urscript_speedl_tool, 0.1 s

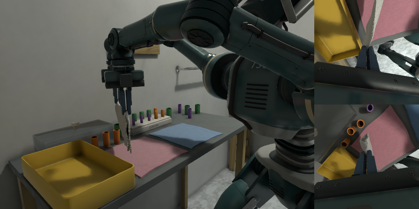R -155 143 811, 0 100 0, 96 0 28, 4. L -97 144 629, 1 100 0, 96 -1 28, 4. Base. Camera 345, 0 20 98, 100 2 0

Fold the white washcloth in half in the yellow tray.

speedl(in_tool([0.000, 0.000, 0.000, 0.00, 0.00, 0.00]), a=5) # right
rq_move(255) # right
speedl(in_tool([0.000, 0.000, 0.000, 0.00, 0.00, 0.00]), a=5) # left
rq_move(255) # left
set_base([0.051, -0.015, 0.42])
